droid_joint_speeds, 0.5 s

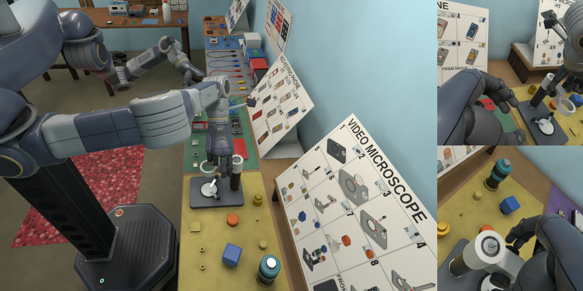R joints -1 101 -115 67 93 -104 152, 515 -75 161, 1 1 -100, 3 -100 -1, 66, tips 15 6 125, 24 87 125, 6 87 125, -10 40 65, -22 40 58. L joints -95 -45 111 114 93 -72 27, 425 172 248, -10 -81 -58, -99 12 0, 30, tips 15 -24 124, 24 -69 126, 6 -69 125, -10 -40 66, -22 -39 60. Torso joints 588. Base. Camera 461 -567 739, 5 70 -71, 100 -6 1

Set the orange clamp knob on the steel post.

[0.09, 0.20, 0.07, 0.11, 0.06, -0.07, -0.14, 0.39, 0.000, 0.007, 0.000, 0.000, -0.010, 0.000, 0.000, -0.009, 0.000, 0.000, 0.000, 0.002, 0.001, -0.001, 0.002, 0.00, 0.00, 0.00, 0.00, 0.00, 0.00, 0.00, 0.69, 0.000, 0.000, 0.000, 0.000, 0.000, 0.000, 0.000, 0.000, 0.000, 0.000, 0.000, 0.000, 0.000, 0.000, 0.000, 0.001, 0.000, 0.000, 0.000]
